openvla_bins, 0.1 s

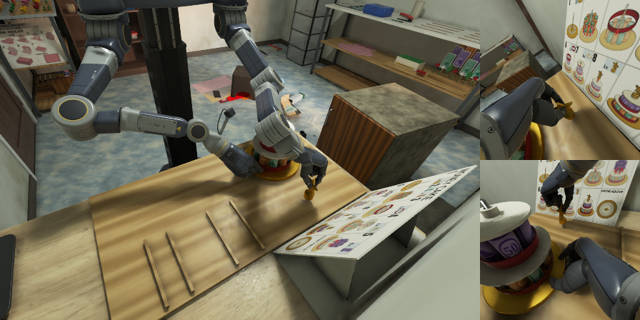R 49 19 803, 45 28 85, 66 54 -52, 28, tips 15 17 125, 15 76 126, 7 44 74, -10 40 66, -22 39 59. L 215 71 689, 12 82 55, -93 28 -23, 0, tips 15 -40 123, 17 -55 124, 7 -44 70, -10 -40 62, -21 -39 56. Base. Camera 607, 5 -72 -69

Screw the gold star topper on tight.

128 128 128 128 128 128 73 128 128 128 128 128 128 128 128 128 128 128 128 128 128 128 127 119 124 128 136 136 0 128 128 128 129 130 128 128 128 128 128 128 128 129 128 128 128 128 128
